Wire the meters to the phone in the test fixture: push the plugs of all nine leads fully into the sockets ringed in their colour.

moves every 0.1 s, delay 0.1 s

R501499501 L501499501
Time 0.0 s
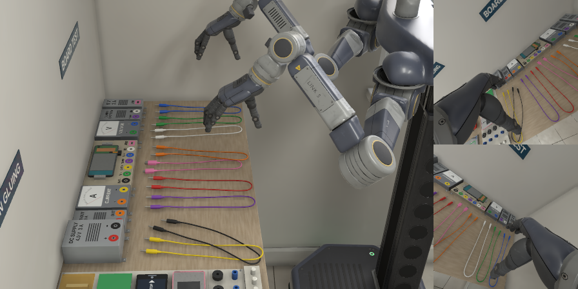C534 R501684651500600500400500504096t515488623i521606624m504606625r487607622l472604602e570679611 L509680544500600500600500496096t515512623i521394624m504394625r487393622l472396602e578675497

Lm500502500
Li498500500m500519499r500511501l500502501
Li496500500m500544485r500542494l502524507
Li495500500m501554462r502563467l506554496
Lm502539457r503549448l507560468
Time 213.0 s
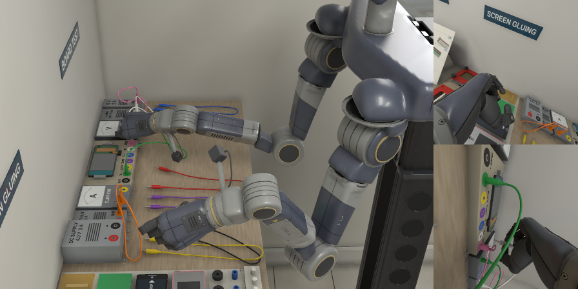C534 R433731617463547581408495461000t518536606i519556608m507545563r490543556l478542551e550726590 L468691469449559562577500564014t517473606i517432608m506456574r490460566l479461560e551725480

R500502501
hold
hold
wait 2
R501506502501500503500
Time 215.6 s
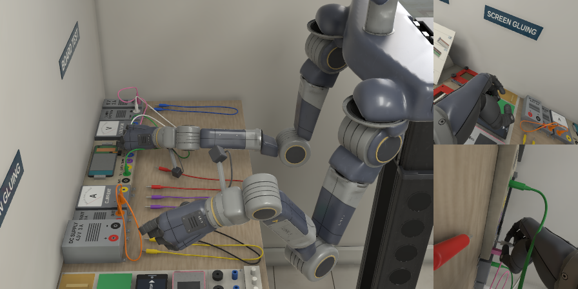C534 R433738617460540582409490461000t517536606i518556608m507545563r490543556l478542551e554728590 L468691469449559562577500564014t517473606i517432608m506456574r490460566l479461560e551725480

R501488500t502511495i502489493
R501492500t501507497i501493496
Rt501505498i500494496
hold
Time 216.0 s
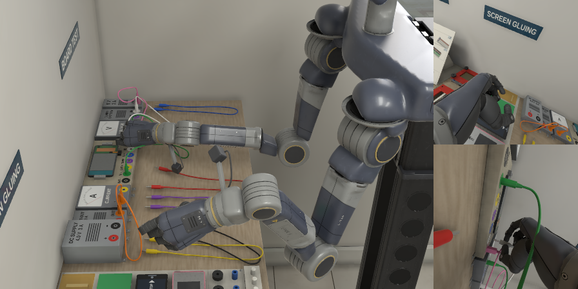C534 R433735617460540582409490461000t518536606i519556608m507545563r490543556l478542551e554727590 L468691469449559562577500564014t517473606i517432608m506456574r490460566l479461560e551725480

hold
hold
R500502503
R499505505
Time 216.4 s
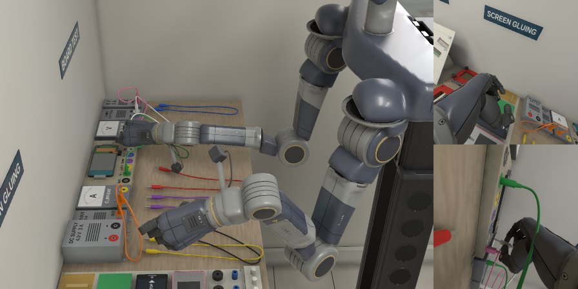C534 R433735617460540582409490461000t518536606i519556608m507545563r490543556l478542551e553727590 L468691469449559562577500564014t517473606i517432608m506456574r490460566l479461560e551725480

R500505505
R500503503
R500503501
R501504500
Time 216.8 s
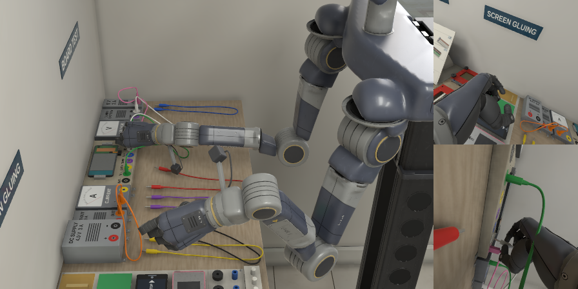C534 R432737619460540582409490461000t518536606i519556608m507545563r490543556l478542551e553727590 L468691469449559562577500564014t517473606i517432608m506456574r490460566l479461560e551725480

R503503499
R504502499
R501500500
R498501501
